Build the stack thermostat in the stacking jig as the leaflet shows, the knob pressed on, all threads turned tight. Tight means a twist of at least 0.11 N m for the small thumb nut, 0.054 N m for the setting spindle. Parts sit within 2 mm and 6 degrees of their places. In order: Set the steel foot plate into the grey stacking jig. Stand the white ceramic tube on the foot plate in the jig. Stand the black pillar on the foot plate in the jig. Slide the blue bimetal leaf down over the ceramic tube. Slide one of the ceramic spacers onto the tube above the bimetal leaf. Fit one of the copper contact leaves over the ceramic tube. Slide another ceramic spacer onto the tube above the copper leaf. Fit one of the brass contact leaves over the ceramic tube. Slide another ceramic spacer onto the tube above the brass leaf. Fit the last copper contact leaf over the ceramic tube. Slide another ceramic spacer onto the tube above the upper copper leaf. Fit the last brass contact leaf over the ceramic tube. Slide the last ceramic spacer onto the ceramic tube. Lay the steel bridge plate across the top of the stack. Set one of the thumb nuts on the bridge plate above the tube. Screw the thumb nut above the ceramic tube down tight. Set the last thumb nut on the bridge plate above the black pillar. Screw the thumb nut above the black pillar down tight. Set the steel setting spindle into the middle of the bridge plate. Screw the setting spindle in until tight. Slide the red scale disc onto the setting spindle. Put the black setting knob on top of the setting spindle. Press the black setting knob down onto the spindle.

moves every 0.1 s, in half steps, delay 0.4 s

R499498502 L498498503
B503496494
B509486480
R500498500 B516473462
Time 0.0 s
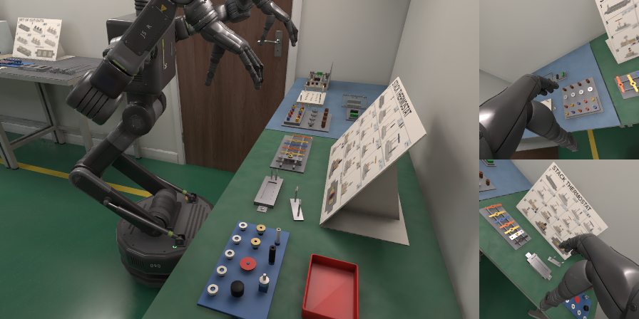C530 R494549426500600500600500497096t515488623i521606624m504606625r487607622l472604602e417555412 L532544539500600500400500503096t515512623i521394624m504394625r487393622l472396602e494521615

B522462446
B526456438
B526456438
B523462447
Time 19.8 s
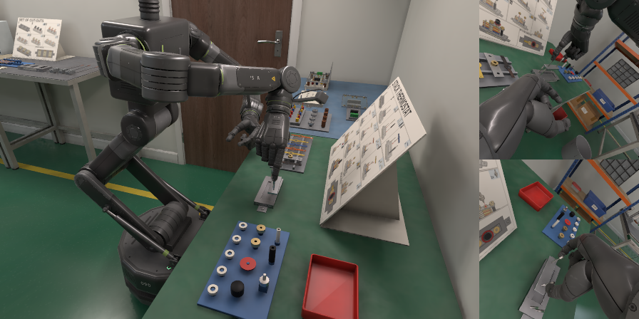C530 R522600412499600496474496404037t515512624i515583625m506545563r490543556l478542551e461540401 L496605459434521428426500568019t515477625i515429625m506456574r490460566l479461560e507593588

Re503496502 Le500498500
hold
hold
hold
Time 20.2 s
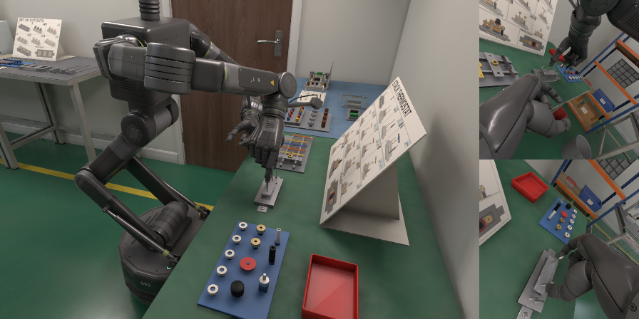C530 R519605414498600495470495405037t515512624i515583625m506545563r490543556l478542551e463536403 L496605459434521428426500568019t515477625i515429625m506456574r490460566l479461560e506594588

R496498502497500493500
R495498504493500485500
R492498504492500480500
R492498504492500480500
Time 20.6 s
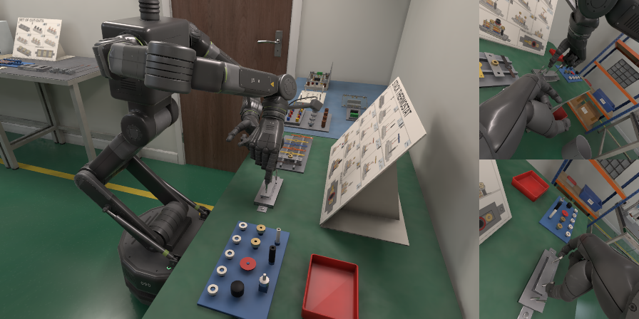C530 R519606414498600496470495405037t515512624i515583625m506545563r490543556l478542551e463536404 L496605459434521428426500568019t515477625i515429625m506456574r490460566l479461560e506594588

R493500503495498486500
R495502504
R498502503500500497500
R498500503
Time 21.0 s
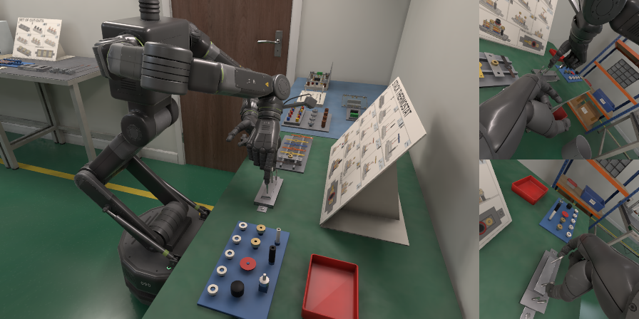C530 R519606414509599491470494405037t515512624i515583625m506545563r490543556l478542551e460536402 L496605459434521428426500568019t515477625i515429625m506456574r490460566l479461560e506594588

R498498503500500500500
R496498505500500503500
hold
R499498504502500504500
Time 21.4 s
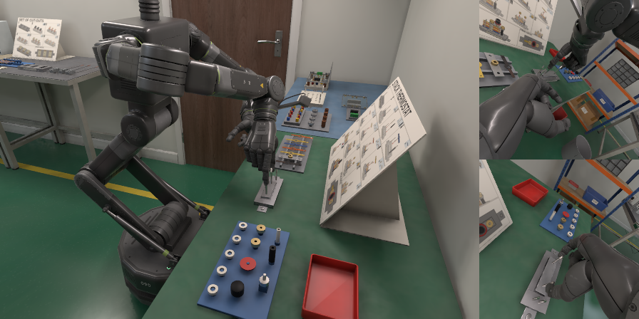C530 R519607414512599490470494405037t515512624i515583625m506545563r490543556l478542551e460537401 L496605459434521428426500568019t515477625i515429625m506456574r490460566l479461560e506594588

R500498503504500508500
R503498500506500509500
R504500498507500510500
R505500496507500510500
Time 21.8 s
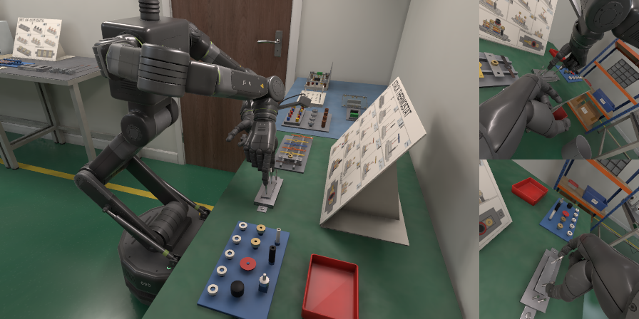C530 R518607415511599491470494405037t515512624i515583625m506545563r490543556l478542551e460537401 L496605459434521428426500568019t515477625i515429625m506456574r490460566l479461560e506594588

R504502498507500510500
R504500498506500509500
R503500500505500506500t501509500i500492500
hold
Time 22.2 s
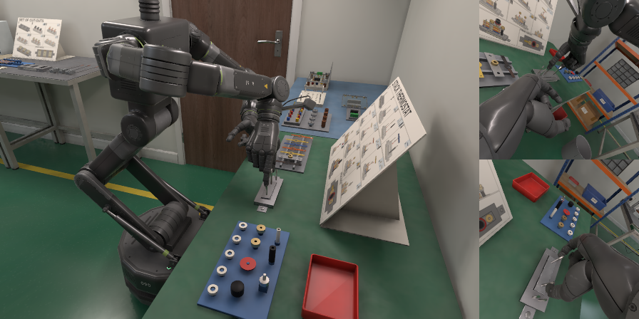C530 R519607414504600496470497405037t515512624i515583625m506545563r490543556l478542551e461537402 L496605459434521428426500568019t515477625i515429625m506456574r490460566l479461560e506594588

hold
hold
Rt500504500i500495500
Rt499500500i500499500
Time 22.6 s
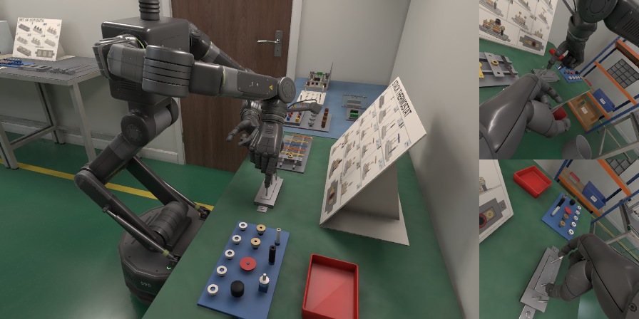C530 R520608414499600499470499404036t515513624i515584625m506545563r490543556l478542551e462538403 L496605459434521428426500568019t515477625i515429625m506456574r490460566l479461560e506594588

R497496500t500499500i500501500
Rt500498500i500502500
R499490502t500498500i500502500
R499482502t500497500i500503500
R499468502t500495500i500503500m500499504r500498504l500498502e497480500
R499458502m500500506l501497503e496476499
R498456503t500497500m500500506r500498507l501498505e496470502
R498464503m500500506e496476502 Le501500498
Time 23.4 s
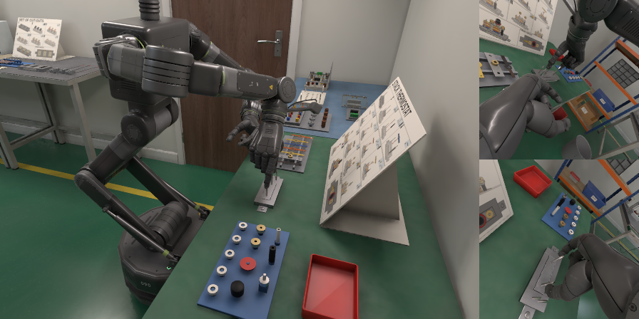C530 R519607414499600499470499404040t515510625i515586625m506545563r490543556l478542551e461537402 L496605459434521428426500568019t515477625i515429625m506456574r490460566l479461560e506594588

R499476502m500499505r500500504e499484502
Rr500500502l500500502e499492502
Rr500500502 Le501496498
R499496502501500498500l500500502
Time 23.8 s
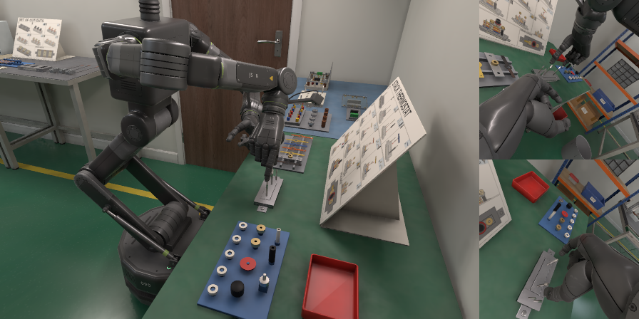C530 R519600414500600499470499404046t515505625i515589625m506544570r490541562l479539555e460532402 L496605459434521428426500568019t515477625i515429625m506456574r490460566l479461560e507593588

Rr500500501l500500502
hold
R500496497500498500500t500504500i500495500
R501496488500492500500t500509500i500489500
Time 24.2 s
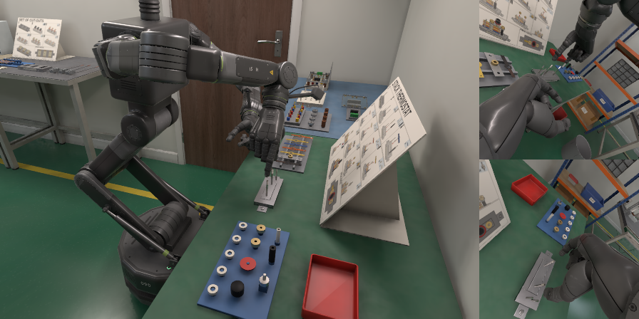C530 R520598414500600499471499404046t515505625i515589625m506543574r490540565l479539558e460531403 L496605459434521428426500568019t515477625i515429625m506456574r490460566l479461560e506594588

R500496473500482500500t500510500i500489500
R499494457500468500500t500509500i500488500
R499494447500456500500t500509500i500488500
R499494443500448500500t500509500i501487500
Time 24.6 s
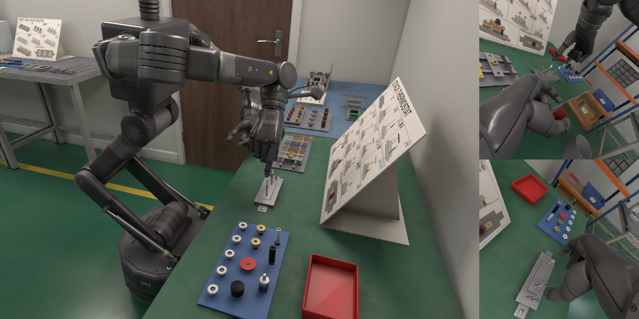C530 R519599414500600500471500404045t515506625i515588625m506543574r490540566l478539560e460531402 L496605459434521428426500568019t515477625i515429625m506456574r490460566l479461560e506594588

R501494441498444499500t500510500i500494500
R499494443498442499500t500501499i500497499e433498464
R499494447500440500500t500505498i500493498m500500499r500500499l501500499e430500467
R499494450500442500500t500502500i500498500m500500501r500500501l501500500e431504472
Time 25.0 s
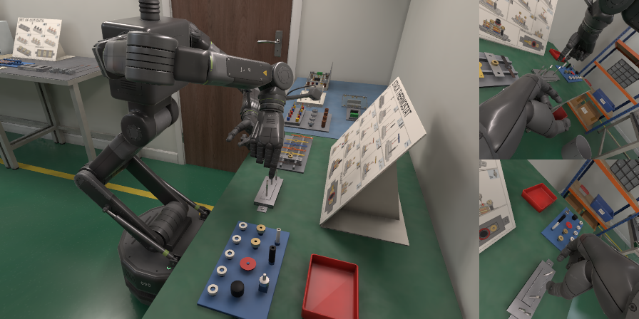C530 R520598405500600500493500400022t515519625i515570626m506543574r490540566l478539560e451531396 L496605459434521428426500568019t515477625i515429625m506456574r490460566l479461560e506594588

R501494451500442500500t500503501r500500501e433510474
R501494451498442499500t500502501e435512478
R500496448498442499500t500502500i500498500e437514482
R500498448501442498500t500507498i501493498m500501498r500500498l500500498e443516483
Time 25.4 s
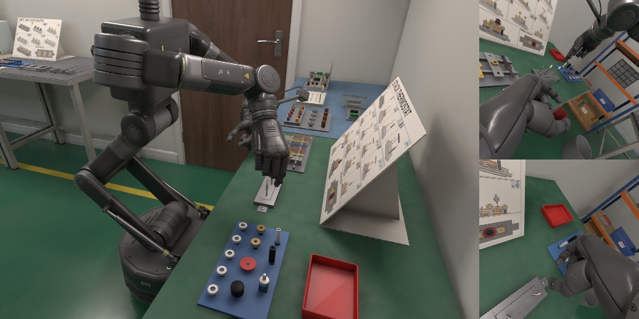C530 R520598394499600500531500405011t515526624i515562624m506543573r490540565l479539559e438531390 L496605459434521428426500568019t515477625i515429625m506456574r490460566l479461560e506594588

R499500447500442500500t500502500i500501500m500501500r500500499l499500500e451516487
R500500446500442500500l500500501e460514491
R499502443500444500500i499504501m500500501r500500501l500500501
R501504441500448500500
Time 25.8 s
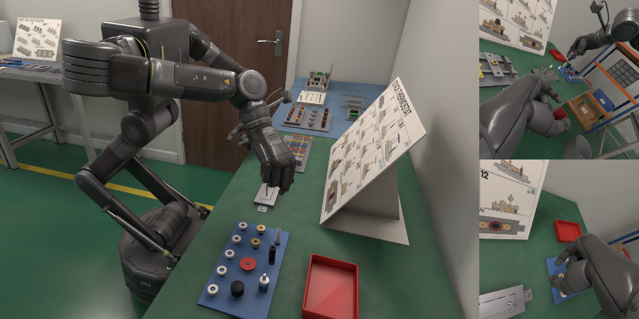C530 R520597384500600500564500423009t515529625i516562625m506543574r490540566l479539559e426534386 L496605459434521428426500568019t515477625i515429625m506456574r490460566l479461560e506594588

R500504448498458499500
R500504463498470499500
R500500480498482499500
R499498492
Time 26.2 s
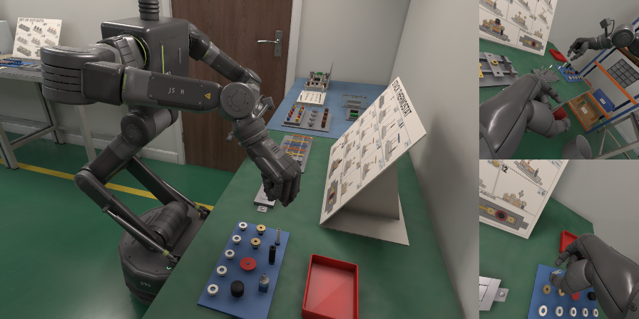C530 R520598373499600501588501452008t515530625i515563625m506544574r490540566l479539560e421536385 L496605459434521428426500568019t515477625i515429625m506456574r490460566l479461560e506594588

hold
hold
hold
R498508503
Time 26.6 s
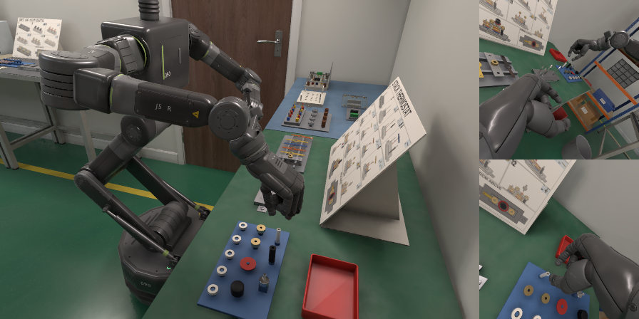C530 R520599366500600500595500469008t515530625i515563625m506544574r490540566l479539560e421538385 L496605458434521428426500568019t515477625i515429625m506456574r490460566l479461560e507594588

R498520503
R498534503
R499538502
R499536502
R499530502
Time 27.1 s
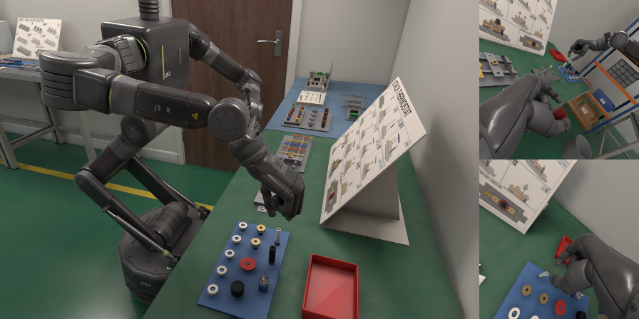C530 R520599366500600500595500469008t515530625i515563625m506544574r490540566l479539560e421538385 L496605459434521428426500568019t515477625i515429625m506456574r490460566l479461560e507594588

R499520502
R498514503t500504500i500497500
R498506503t500506500i501495500
Rt500506500i501495500
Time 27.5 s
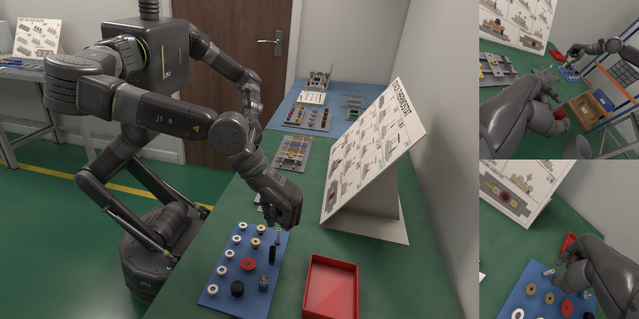C530 R520607366500600500595500469008t515530625i515563625m506544574r490540566l479539560e422541385 L496605458434521428426500568019t515477625i515429625m506456574r490460566l479461560e507594588

R499498502t500506500i501495500
Rt499505500i500495500
Rt500501499i500499499
Rt500505498i500496498m500500498r500500499l500500499
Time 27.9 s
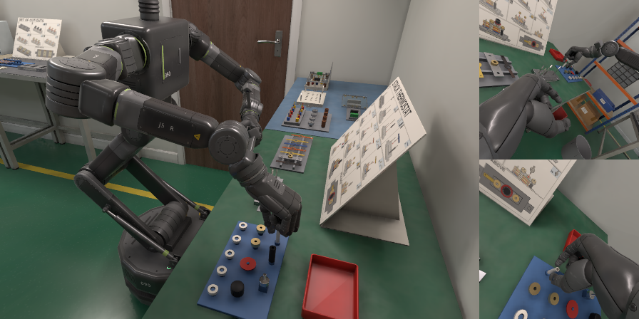C530 R520610366500600500595500469002t515535625i516560626m506544574r490540566l479539560e423541385 L496605459434521428426500568019t515477625i515429625m506456574r490460566l479461560e507594588

Rt501505498m500500497r500500497l501500498
Ri501495499m500500497l501500497
Rm500500497r500500497
Rm500500497l500501498
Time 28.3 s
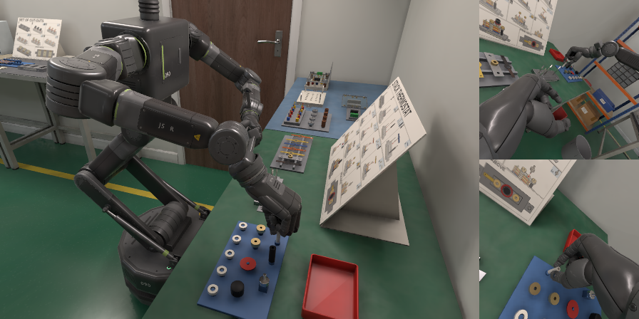C530 R520611366500600500595500469000t515537625i516557626m506544574r490540566l479539560e423541385 L496605459434521428426500568019t515477625i515429625m506456574r490460566l479461560e507594588

R499490502r500501498
R499484502e500490500
R499474502
R498468503
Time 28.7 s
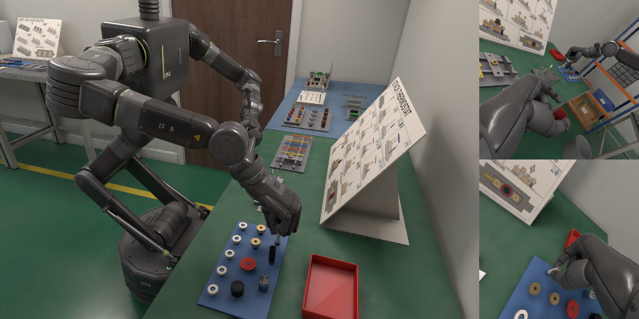C530 R520611366500600500595500469000t515538624i516557626m506544570r490540562l479539557e423541385 L496605459434521428426500568019t515477625i515429625m506456574r490460566l479461560e507594588

R498466503
R498468503
R500478503
hold
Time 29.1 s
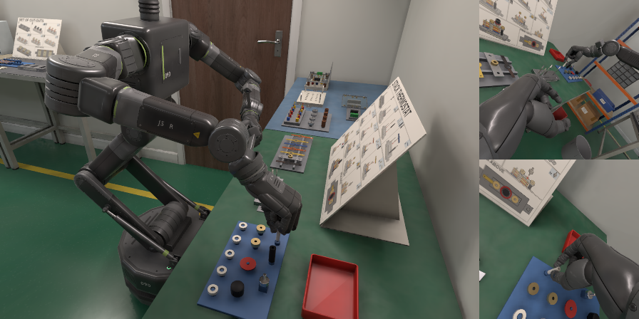C530 R520608366500600500595500469000t515538624i516557626m506544569r490541561l479540556e422540385 L496605458434521428426500568019t515477625i515429625m506456574r490460566l479461560e506594588

hold
hold
R499490514
R498480530
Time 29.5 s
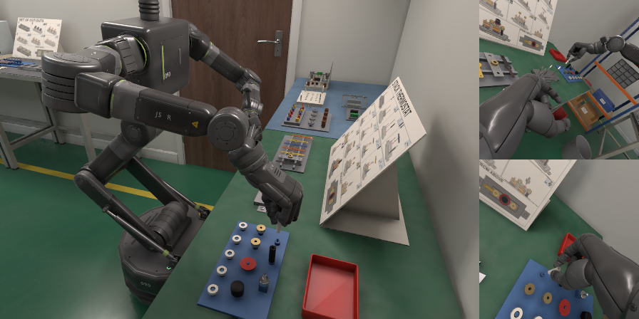C530 R520603366500600500595500469000t515538624i516557626m506544569r490541561l479540556e421539385 L496605459434521428426500568019t515477625i515429625m506456574r490460566l479461560e506594588

R499464559500500497500
R498454585
R501454612497498498500e492482501
R499462628497500498500e502480504
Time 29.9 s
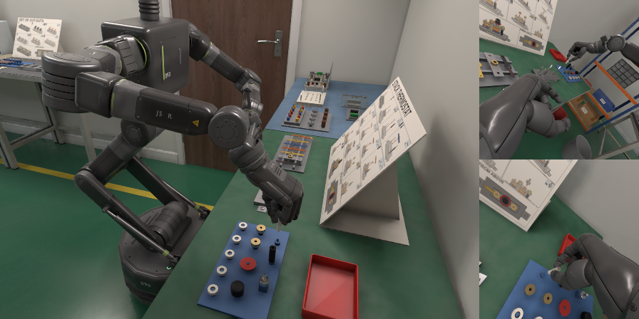C530 R520602368500600500595500469000t515538624i516557626m506544569r490541561l479540556e421538385 L496605458434521428426500568019t515477625i515429625m506456574r490460566l479461560e506594588

R501474636497500498500e515482503
R499484638497500498500e524486505
R500488633497500498500e539484508
R500492623497500498500e545484510
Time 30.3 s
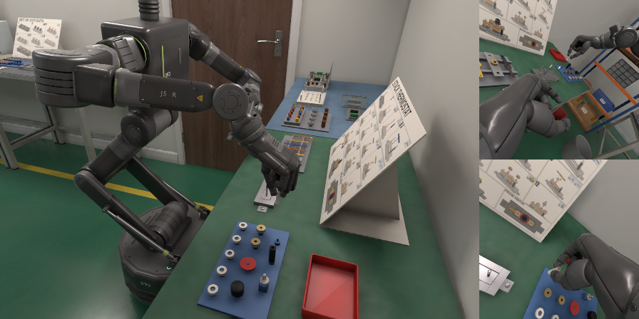C530 R521594387502600498595498470000t515538624i516557626m506544569r490541561l479540556e419535385 L495605459434521428426500568019t515477625i515429625m506456574r490460566l479461560e507593588

R501496597e540486509
R498504570
R499514536
R498522516
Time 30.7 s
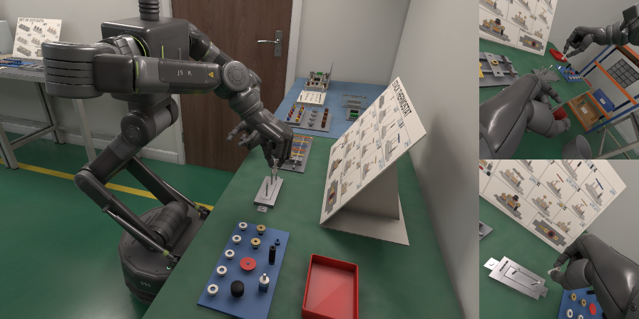C530 R521592409503600496595496469000t515538624i516557626m506544569r490541561l479540556e423533386 L496605459434521428426500568019t515477625i515429625m506456574r490460566l479461560e507594588

R499522504
R498518503
R498510503
hold
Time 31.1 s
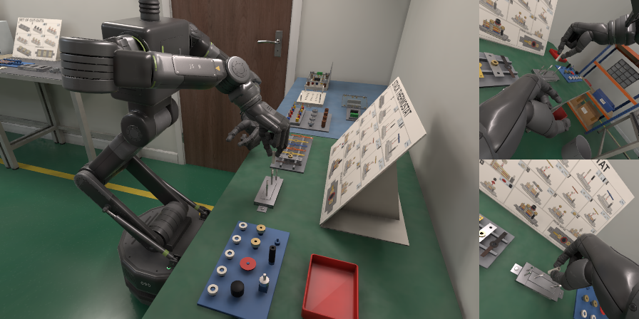C530 R521594420504600495595495469000t515538624i516557626m506544569r490541561l479540556e430532388 L496605459434521428426500568019t515477625i515429625m506456574r490460566l479461560e506594588

hold
hold
hold
R499498502
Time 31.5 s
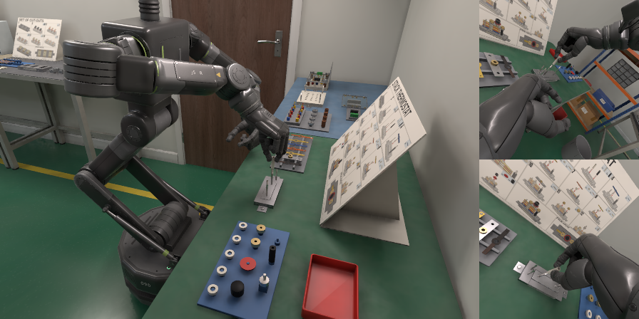C530 R521598420504600496595495470000t515538624i516557626m506544569r490541561l479540556e431533388 L496605459434521428426500568019t515477625i515429625m506456574r490460566l479461560e506594588

R499502502
R499508502
R499510502
R500510503
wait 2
R498496503500500497500
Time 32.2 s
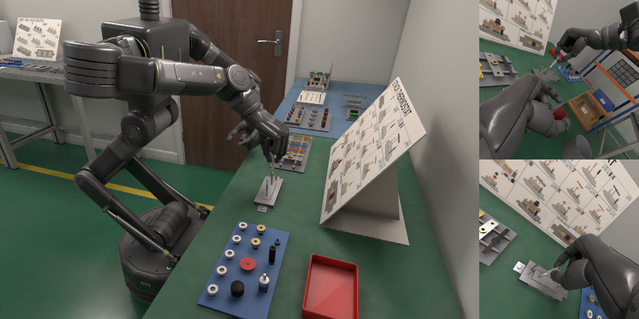C530 R521599420504600496595495469000t515538624i516557626m506544569r490541561l479540556e431534387 L496605458434521428426500568019t515477625i515429625m506456574r490460566l479461560e506594588

hold
hold
hold
R499508502
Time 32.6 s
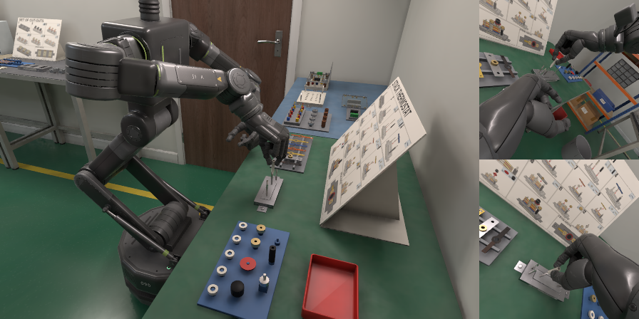C530 R521600420503600496595495470000t515538624i516557626m506544569r490541561l479540556e431534387 L496605459434521428426500568019t515477625i515429625m506456574r490460566l479461560e506594588

R498518503
R498530503
R499534502
R499534502e509508501
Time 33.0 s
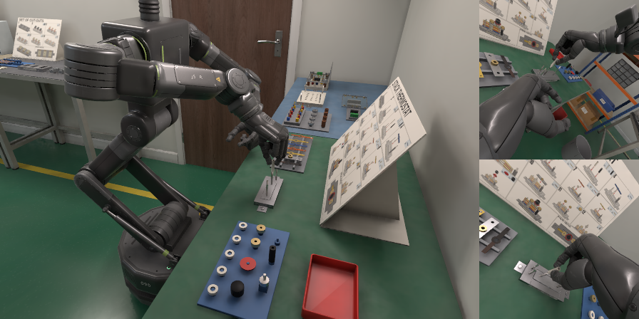C530 R521600420505600495595494469000t515538624i516557626m506544569r490541561l479540556e431535387 L496605458434521428426500568019t515477625i515429625m506456574r490460566l479461560e506594588

R499530502
R499522504
R498514503t501503499i500497499l500500499
Rt500501500i500499500l500500499
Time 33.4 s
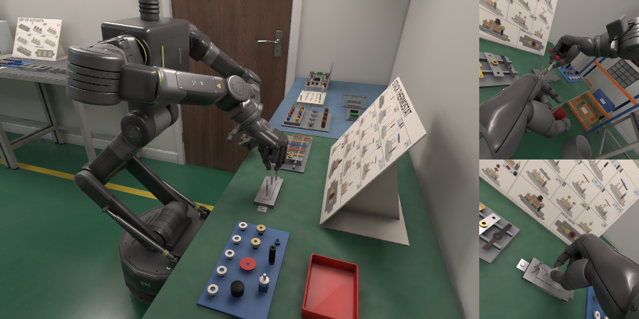C530 R521606420504600496595494469000t515538624i516557626m506544569r490541561l479540556e432537387 L496605458434521428426500568019t515477625i515429625m506456574r490460566l479461560e506594588

R499498502t500499500i500501500l500500501
Rt500499500i500501500l500500501
Rt500498500i500502500
R500488503502500501500t500498500i500503500
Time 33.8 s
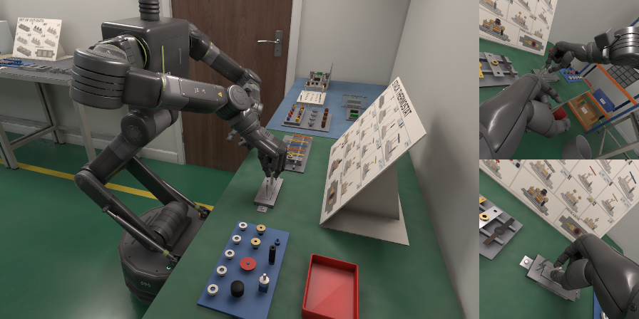C530 R521611420504600495595494470000t515537624i516557626m506544569r491541561l479540555e433538388 L496605459434521428426500568019t515477625i515429625m506456574r490460566l479461560e506594588

R499478502t500494500i499506500m500500501r500500501
R499458502503500502500m500500502r500500502l500500502
R499446502505498506500m500500502r500499503l501499502
R500442503505498506500m500500502r500499503l501499503
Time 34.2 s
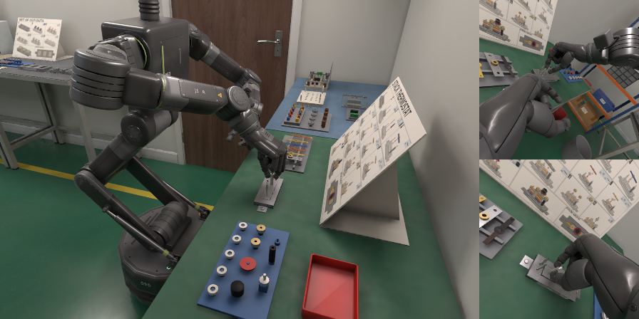C530 R521611420504600496595494469001t515535625i516559626m506544569r490541561l478540556e433538388 L496605459434521428426500568019t515477625i515429625m506456574r490460566l479461560e506594588

R499454502504500505500m500500502l500500502
R499472502m500500502r499500502l500500501
Rm500500502
Rr500500501
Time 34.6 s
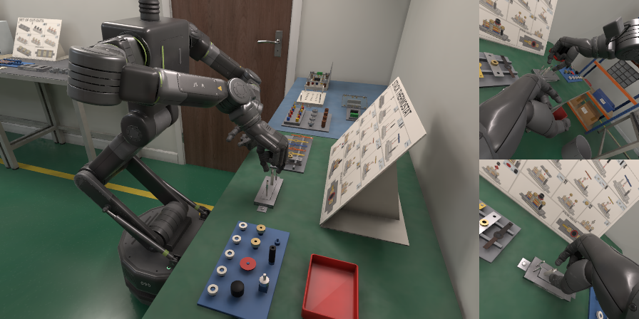C530 R521603420502600498595498470009t515530625i515564626m506544571r491541564l479539558e432535387 L496605459434521428426500568019t515477625i515429625m506456574r490460566l479461560e506594588

hold
hold
R497496490t500499500i500501500
R497496470e481496496
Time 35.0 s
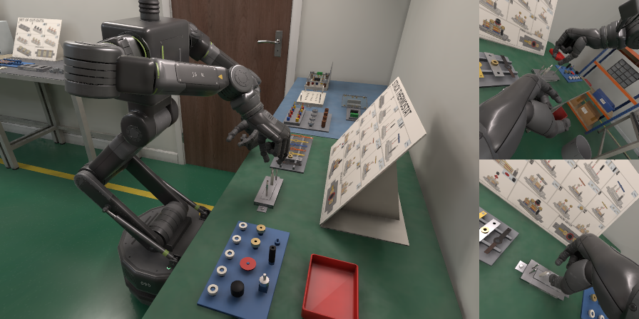C530 R521599420500600500595500470009t515530625i515564626m506544574r490540566l479539559e431534387 L496605458434521428426500568019t515477625i515429625m506456574r490460566l479461560e506594588

R494494436t500499500
R491494410
R490492384
R489492371
R490492367500500500500e461510492
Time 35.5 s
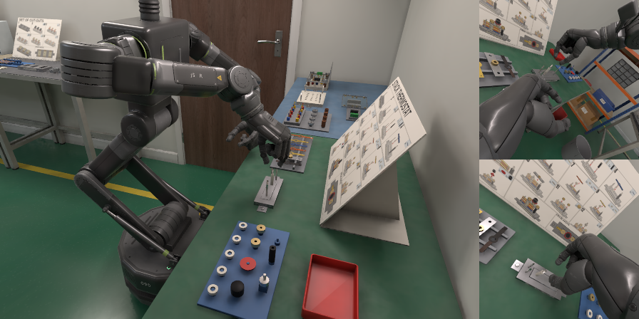C530 R521598415500600500595500470011t515529625i515565626m506544574r490540566l479539559e428533387 L496605459434521428426500568019t515477625i515429625m506456574r490460566l479461560e506594588

R489492364e472508495
R489494364e485506497
R490496367e496506499
R490502374e506506499
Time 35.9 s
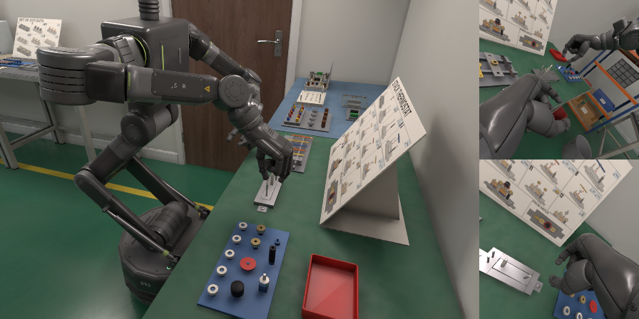C530 R519598391500600500595500470011t515529625i515565626m506544574r490540566l479539559e419536385 L496605458434521428426500568019t515477625i515429625m506456574r490460566l479461560e507594588

R489504389
R491508420
R496504448
R499502477
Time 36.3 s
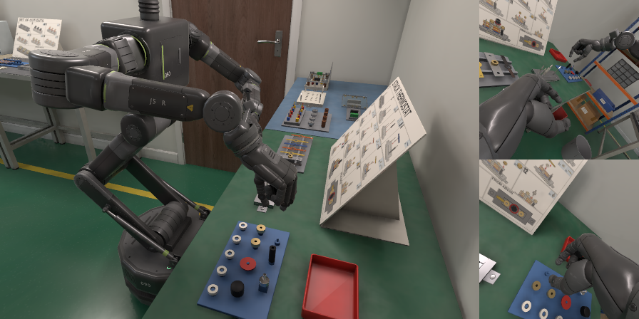C530 R517597365500600501595500470011t515529625i515565626m506544574r490540566l479539559e418537385 L496605458434521428426500568019t515477625i515429625m506456574r490460566l479461560e507594588

hold
hold
R498496503
hold
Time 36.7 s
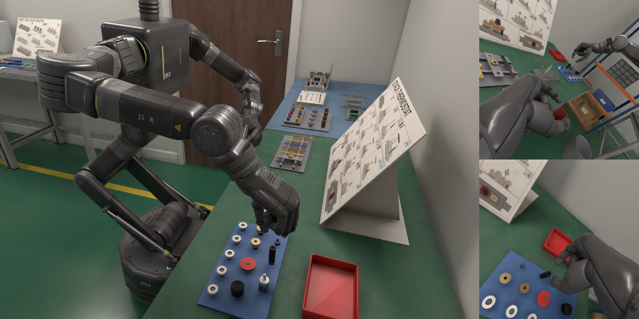C530 R516599353500600500595500470011t515529625i515565626m506544574r490540566l479539559e420539385 L496605458434521428426500568019t515477625i515429625m506456574r490460566l479461560e506594588

R498502503
R498512503
R498526503
R499536502
R499538502
R499534502
